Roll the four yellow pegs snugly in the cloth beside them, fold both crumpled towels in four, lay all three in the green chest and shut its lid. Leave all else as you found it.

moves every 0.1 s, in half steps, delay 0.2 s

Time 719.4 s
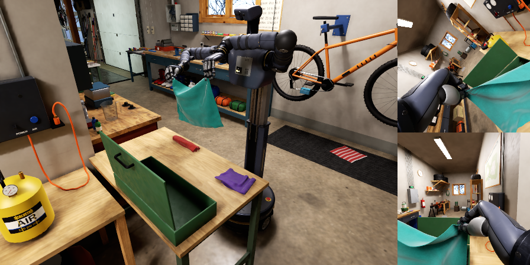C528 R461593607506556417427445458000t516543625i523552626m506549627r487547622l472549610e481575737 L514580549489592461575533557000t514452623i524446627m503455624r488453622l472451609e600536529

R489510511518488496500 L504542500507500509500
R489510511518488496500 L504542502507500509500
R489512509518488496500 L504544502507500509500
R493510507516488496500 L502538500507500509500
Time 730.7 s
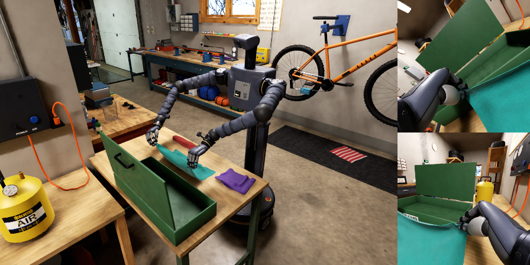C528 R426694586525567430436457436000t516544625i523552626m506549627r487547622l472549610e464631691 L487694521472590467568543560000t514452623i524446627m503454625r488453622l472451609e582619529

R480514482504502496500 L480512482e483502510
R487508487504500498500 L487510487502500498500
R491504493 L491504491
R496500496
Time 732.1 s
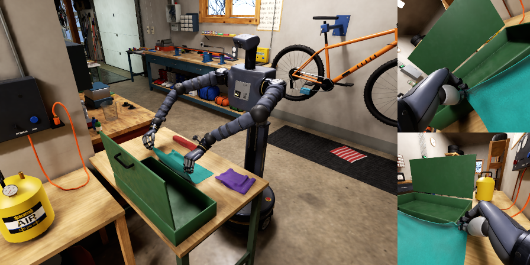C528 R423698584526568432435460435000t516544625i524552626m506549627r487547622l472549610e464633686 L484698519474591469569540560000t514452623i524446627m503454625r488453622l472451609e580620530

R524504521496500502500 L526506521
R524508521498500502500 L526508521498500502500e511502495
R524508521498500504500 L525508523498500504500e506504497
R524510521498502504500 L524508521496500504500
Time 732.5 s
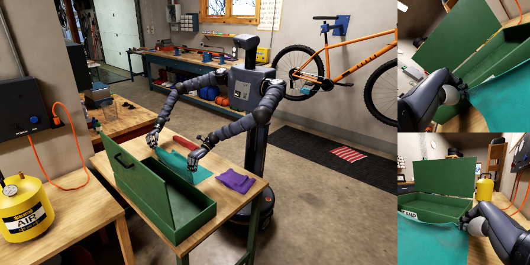C528 R429700589524567430436457437000t516544625i524552626m506549627r487547622l472549610e465634693 L490699524472590467569543559000t514452623i524446627m503454625r488453622l472451609e583622529

R524510521498502504500 L524510521
R524510521498500504500e507504525 L524512521498500502500
R523512522498500504500e509506525 L523512524496500504500
R522512520498500504500e511512525 L523512522
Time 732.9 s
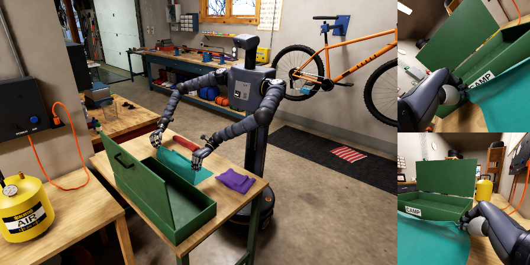C528 R434702593521568429437454438000t516544625i523552626m506549627r487547622l472549610e467637700 L495701529470589465568545558000t514452623i524446627m503454625r488453622l472451609e585624528

R524514519498500504500e513514527 L523514522498500502500
R522512520498502504500e511512525 L524514519496500502500
R522514520498502504500 L524516519496500502500
R520516520498500504500 L522516520498500504500
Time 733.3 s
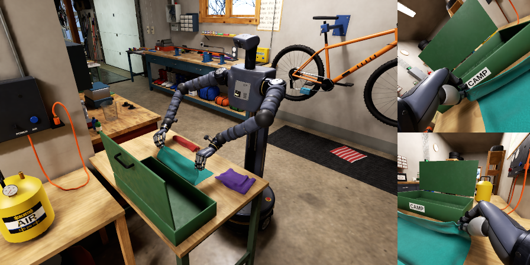C528 R439705598518567428438452439000t516544625i523552626m506549627r487547622l472549610e470640706 L500704533468587463566549557000t514452623i524446627m503454625r488453622l472451609e586627528

R522518518498500504500 L520518520498500504500
R522518518496502504500 L520520518496500502500e517538504
R520520518 L520520518496500502500
R518520518498500504500 L520520518
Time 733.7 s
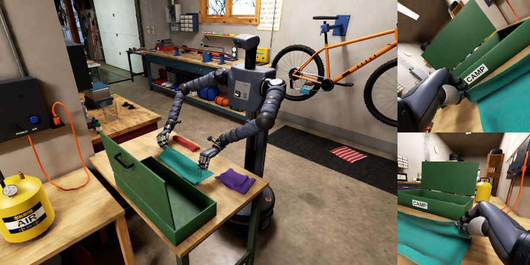C528 R443708602515567427439449440000t516544625i523552626m506549627r487547622l472549610e472643710 L504708537466586461565551556000t514452623i524446627m503454625r488453622l472451609e588633529

R518518516498500504500 L518520516498500504500
R516518514 L516520514498500504500
R511514511498502502500 L511514511498500502500
R509508505 L507508507
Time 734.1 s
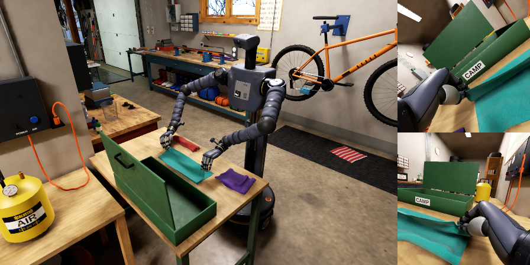C528 R446712605514566426440447441000t515544625i523552626m506549627r487547622l472549610e474645712 L508712541464584460564553555000t514452623i524446627m503454625r488453622l472451609e590638530

R504504502 L504504504
R500500500
hold
hold
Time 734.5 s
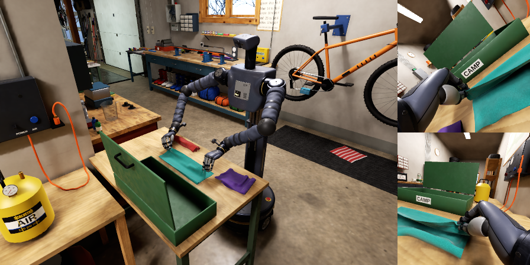C528 R448714606513566426440446441000t515544625i523552626m506549627r487547622l472549610e475646713 L509713542464584460564554555000t514452623i524446627m503454625r488453622l472451609e590639530

hold
hold
L500498498
hold
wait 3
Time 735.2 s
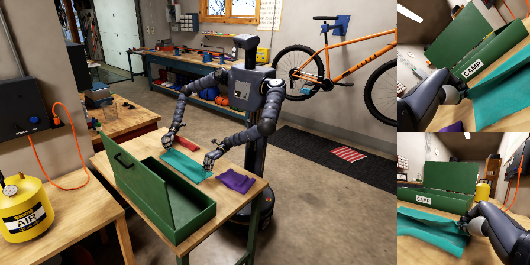C528 R448714606513566426440446441000t515544625i523552626m506549627r487547622l472549610e475646713 L509713542464584460564554555000t514452623i524446627m503454625r488453622l472451609e590639530

hold
R502502500502500502500 L502502502
R502504502 L504506504498500502500
R505508506504502502500 L507510507
R507512507506502501500 L511512509496500502500
R511514507506504503500 L511514513496500504500
R511512507506504503500 L514518515
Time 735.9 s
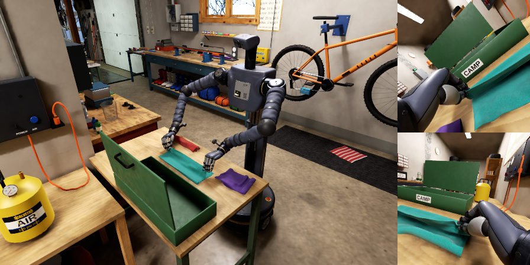C528 R448715607511568428440447440000t515544625i523552626m506549627r487547622l472549610e476646714 L510715542463583459563555554000t514452623i524446627m503454625r488453622l472451609e591641531

R511514509508504503500 L514518515498498504500e511528509
R507514507508504503500 L513518513496498504500e513532511
R509514507508504503500 L513516511496500504500e509524509
R509512505506504503500 L511512511496500504500e505518508
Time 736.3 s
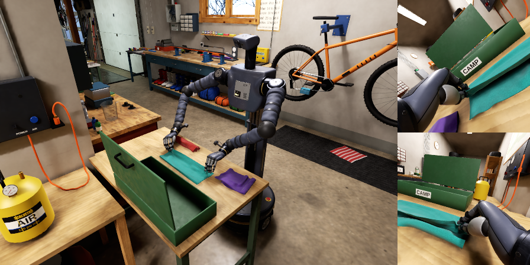C528 R450719609507573432439449439000t516544625i524552626m506549627r487547622l472549610e477648716 L513719546461581456561559553000t514452623i524446627m503454624r488453622l472451609e592647533

R507508505 L507510507
R504506504502502502500 L505508506
hold
hold
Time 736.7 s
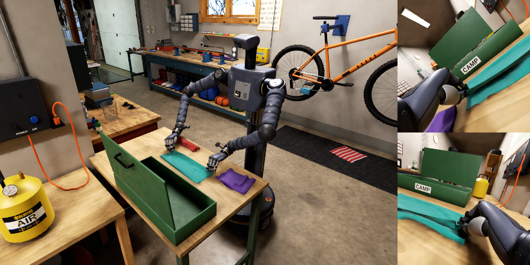C528 R452720610505575434439450439000t516544625i524552626m506549627r487547622l472549610e479649717 L515721547459579455560561552000t514452623i524446627m503454624r488453622l472451609e593650534

hold
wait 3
R500498500t503532485i495479491m499490494r500501500l500501500 L500496498t504476487i495522490r500499500l500499500
R500496498t502522491i496485494m499493496r500502500l500502500 L500494498500502500500t503486493i496515494m502502498r500497500l500498500
R500494500500500498500t500500498i498501499m499506498r500506499l499508500 L502492500t501506500i497499499m500490501r499489500l499487501
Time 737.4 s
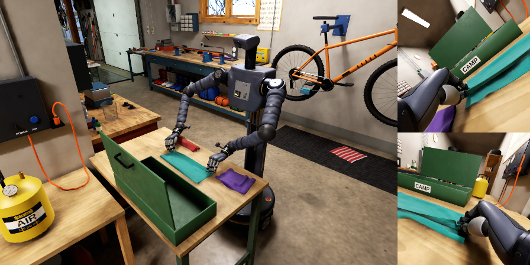C528 R452721610504575434439450439000t516544625i524552626m506549627r487547622l472549610e479649717 L515721547459579455560560552000t514452623i524446627m503454624r488453622l472451609e593650534

R500492500t500498499m500502499r500504500l500504500 L502494500t501507502i498501499m500493501r500494500l499495500
R500494504t501490499i499506498m500511499r500510500l500508500 L502494500t502517502i499493498m500486501r500492499l500489500
R501494506t502482499i499514498m501515499r500513500l501513500 L506494501t502523502i499486499m501483501r501491499l500492500
R500496514t501483499 L516496500t501516500i499487498m501488500l500492500
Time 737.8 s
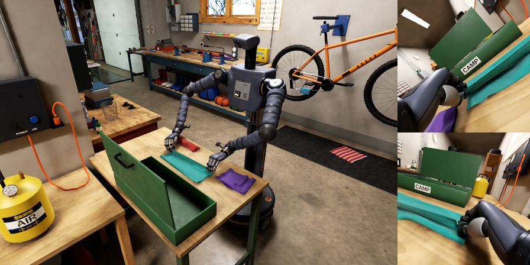C528 R452719610505575434438450439000t514542624i522555626m504553625r487552621l472555610e479649718 L515720547459579455560560552000t514457624i522444627m503447625r487445622l471443609e594649533

R496496523t500492500i500507500m500507500r500508500l500508500 L524496499t500506500i500495500r500492501l501494500
R493496531t499499501i500500501m500501501l500503500 L532496498t499499500
R492492535i500499501m500500501r500503501l500502500 L536494498r499496501l501496500
R492486535 L538488498l500498500
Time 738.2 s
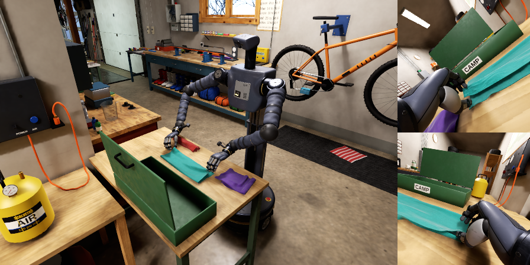C528 R451719613505575434438450439027t515526624i521567625m504567625r487565621l472567610e479646721 L519718547459579456560560552027t515475625i521432625m504434625r488435621l472433609e597648532

R493480529t500498500i500502500m500502500r500503500l500504500 L534480500t500502500i500498500m500497500r500497500l500497500
R492474523 L528472499e537496490
R494468519t500497500i500503500m500503500r500503500l500503500 L520468498t500503500i500497500m500497500r500497500l500497500e543500491
R497464510t500497500i500503500m500503500r500503500l500502500 L512466497t500503500i500497500m500497500r500497500l500497500
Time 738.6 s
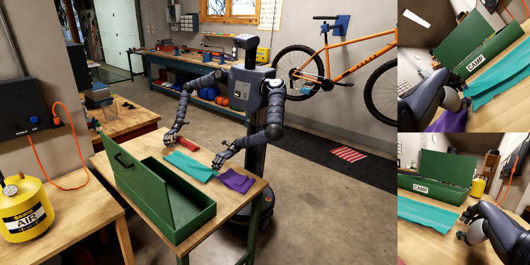C528 R449714621505575434438450439028t515525625i521568625m504568625r487568621l472571610e479641725 L527714547459579455560561552028t515475625i521432625m504432625r487431622l473429609e604647529

R496468504 L506468495m500498500
R496480502 L502480498
R498494500
hold
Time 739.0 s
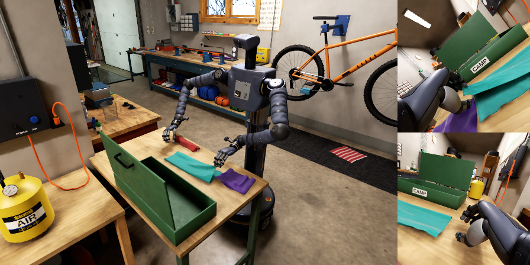C528 R448709623505575434438450439033t515523624i521571625m504571625r487571622l472573610e479636728 L529708546459579455560560552033t515477625i521429625m504429625r487429622l473427609e609645527

hold
L500500500
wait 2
L498496500500502498500
L496490502502506496500t500502500i500499500m500498500r500498500l500498500
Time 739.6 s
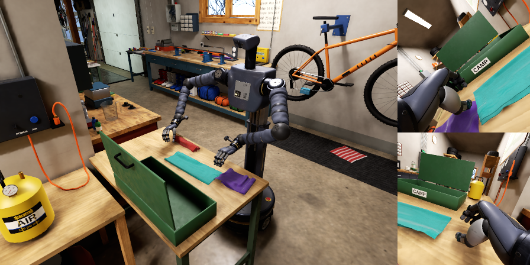C528 R448708623505575434438450439033t514523624i521571625m504571625r487571622l472573610e479636728 L529708546459580456561560552034t515477625i521429625m504429625r487428622l473427609e609645527

L492478505504512496500
L489468507505518493500t500503500i500497500m500497500r500497500l500497500
L487464509507522491500
L485464510509524491500t500503500i500497500m500497500r500497500l500497500e512446481
